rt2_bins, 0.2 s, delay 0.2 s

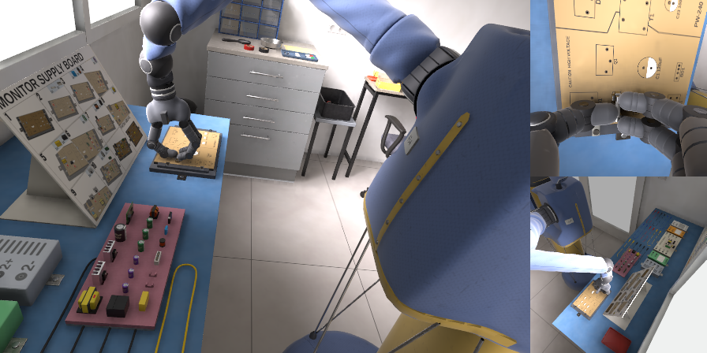R 677 -224 32, -22 -4 -97, -96 -14 23, 0, tips 0 -12 158, 15 9 160, -15 10 160. Camera 427 577 531, 0 -84 -53, -98 -11 17

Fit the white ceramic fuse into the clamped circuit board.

0 128 128 128 128 128 128 247 128 128 128 128 129 128 128 129 128
